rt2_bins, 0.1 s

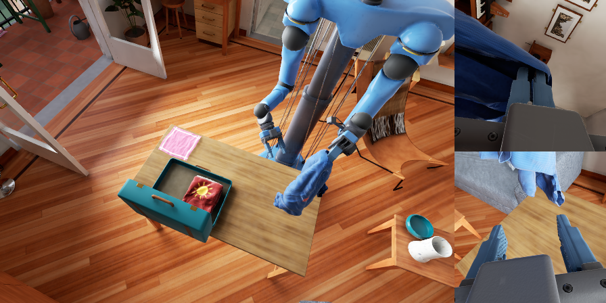R 427 -109 346, 64 65 -41, 71 -70 0, 63. L 562 51 602, 92 -37 -13, 19 11 98, 8. Base. Camera 1084 -144 1310, -50 -17 -85, -38 92 4

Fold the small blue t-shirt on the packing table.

0 126 137 134 133 124 126 85 128 128 128 128 128 128 239 128 128 128
